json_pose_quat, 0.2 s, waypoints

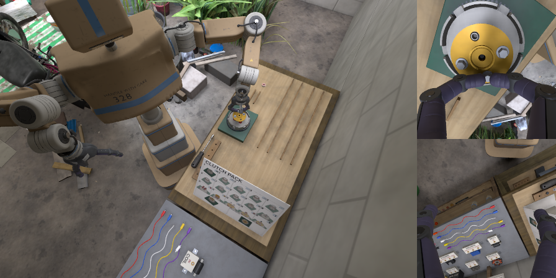R 340 -227 1274, 0 0 -100, 0 100 0, 126, tips 0 -74 146, 0 74 147. L 267 437 956, 0 0 -100, -49 -87 0, 4, tips 0 12 130, 0 -9 131. Base. Camera 715 34 1961, -35 16 -92, 49 87 -4
{"right": {"position": [0.340, -0.227, 1.274], "rotation": [0.001, 0.000, -1.000, 0.000], "gripper": 0.126, "thumb": [0.000, -0.074, 0.146], "index": [0.000, 0.074, 0.147]}, "left": {"position": [0.267, 0.437, 0.956], "rotation": [0.001, -0.967, 0.254, 0.002], "gripper": 0.004, "thumb": [0.000, 0.012, 0.130], "index": [0.000, -0.009, 0.131]}, "base": [0.000, 0.000, 0.000]}

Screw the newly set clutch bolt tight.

{"right": {"position": [0.340, -0.228, 1.274], "rotation": [0.000, 0.000, -1.000, 0.000]}, "left": {"position": [0.266, 0.437, 0.956], "rotation": [0.000, -0.985, 0.174, 0.002], "gripper": 0.009, "thumb": [0.000, 0.016, 0.130], "index": [0.000, -0.012, 0.131]}}
